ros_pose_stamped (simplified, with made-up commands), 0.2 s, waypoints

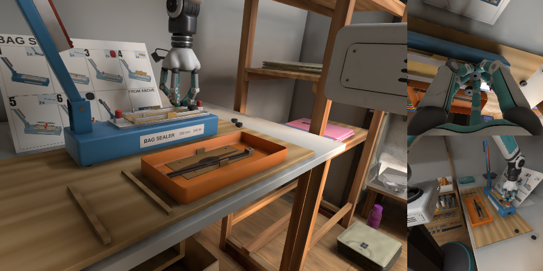R 634 86 111, 0 0 -100, -59 -81 0, 18, tips 0 -17 145, 16 -7 146, 13 11 145, -7 16 145, -15 -8 145. Base. Camera 33 494 264, 72 -61 -33, -63 -78 6
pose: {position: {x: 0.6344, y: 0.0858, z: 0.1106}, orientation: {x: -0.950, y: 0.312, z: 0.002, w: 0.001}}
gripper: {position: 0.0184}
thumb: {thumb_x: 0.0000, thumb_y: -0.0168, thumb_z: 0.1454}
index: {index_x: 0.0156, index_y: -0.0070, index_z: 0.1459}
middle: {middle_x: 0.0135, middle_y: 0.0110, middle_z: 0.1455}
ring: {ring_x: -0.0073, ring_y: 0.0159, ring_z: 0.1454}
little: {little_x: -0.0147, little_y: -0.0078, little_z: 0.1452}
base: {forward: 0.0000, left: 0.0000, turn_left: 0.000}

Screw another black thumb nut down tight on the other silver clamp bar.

pose: {position: {x: 0.6333, y: 0.0856, z: 0.1104}, orientation: {x: -0.957, y: 0.291, z: 0.002, w: 0.000}}
gripper: {position: 0.0215}
thumb: {thumb_x: 0.0000, thumb_y: -0.0185, thumb_z: 0.1456}
index: {index_x: 0.0166, index_y: -0.0070, index_z: 0.1459}
middle: {middle_x: 0.0145, middle_y: 0.0130, middle_z: 0.1449}
ring: {ring_x: -0.0091, ring_y: 0.0169, ring_z: 0.1448}
little: {little_x: -0.0144, little_y: -0.0088, little_z: 0.1450}
base: {forward: -0.0002, left: 0.0003, turn_left: 0.000}
